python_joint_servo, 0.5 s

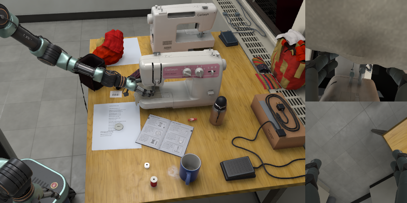R joints 56 0 58 0 -114 -90, 656 -239 1124, 0 0 -100, 0 100 0, 126, tips 0 -75 146, 12 74 147, -12 74 147. L joints 9 30 62 -37 -20 -9, 606 604 942, 77 52 -38, -59 80 -11, 85, tips 0 62 146, 12 -38 149, -12 -43 147. Torso joints 863. Camera 1112 -395 1984, -31 63 -72, 89 46 2
right.servo_j([0.982, 0.000, 1.005, -0.002, -1.986, -1.571])
right.gripper.move(0.126)
right.move_thumb(0.000, -0.075, 0.146)
right.move_index(0.012, 0.074, 0.147)
right.move_middle(-0.012, 0.074, 0.147)
left.servo_j([0.149, 0.520, 1.085, -0.637, -0.352, -0.164])
left.gripper.move(0.085)
left.move_thumb(0.000, 0.062, 0.146)
left.move_index(0.012, -0.038, 0.149)
left.move_middle(-0.012, -0.043, 0.147)
torso.move(0.863)

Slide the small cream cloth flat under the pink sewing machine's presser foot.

right.servo_j([0.985, -0.002, 0.997, -0.003, -1.983, -1.570])
left.servo_j([0.181, 0.498, 1.002, -0.900, -0.301, 0.076])
left.move_thumb(0.000, 0.060, 0.145)
left.move_index(0.012, -0.042, 0.148)
left.move_middle(-0.012, -0.043, 0.146)
